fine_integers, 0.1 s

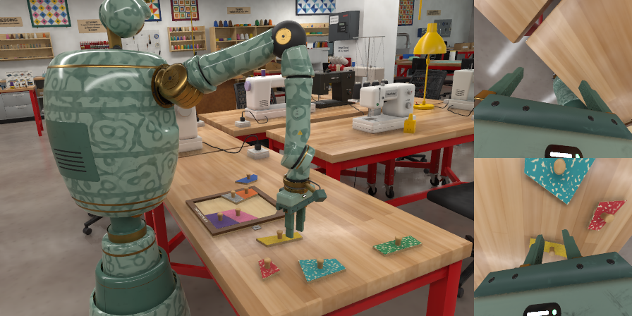R 85 -563 66, 1 4 -100, -97 24 0, 36. L 485 336 135, 1 0 -100, 0 -100 0, 110. Base. Camera -747 -898 547, 82 50 -29, 50 -86 -5
8518,-56332,6558,-19188,24461,462,3612,48455,33577,13509,-31369,12,-94,11000,0,0,0

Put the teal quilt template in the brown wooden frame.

4985,-61384,6519,-17164,26173,157,3612,48422,33548,13532,-31369,12,-96,11000,-3,-6,-1
